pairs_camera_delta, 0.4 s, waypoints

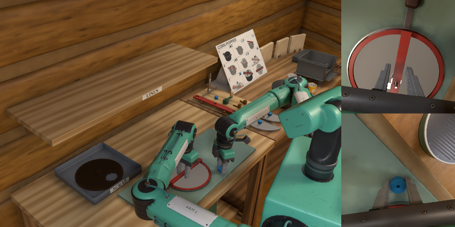R 215 231 1510, -1 85 53, 28 51 -81, 30. L 51 243 1466, -1 85 52, -76 -35 55, 30. Base. Camera 1010, 1 -85 -52

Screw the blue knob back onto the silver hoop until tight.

R: position x=-7 y=-22 z=-15 rotation rx=-0.1 ry=+0.2 rz=+0.2 grip=-13 | L: position x=-4 y=-14 z=-15 grip=+12 | base forward=+0 left=+0 turn_left=+0.0
